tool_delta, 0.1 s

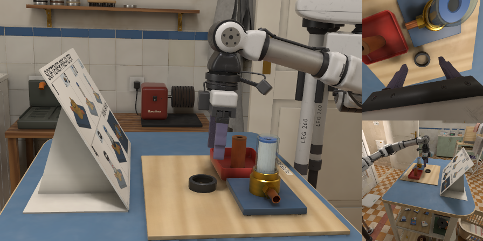R 79 272 867, -5 100 -5, 6 -5 -100, 80. Base. Camera 371, 1 24 97, 100 -3 0

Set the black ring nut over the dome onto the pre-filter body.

R484498517504504473500 B500500500
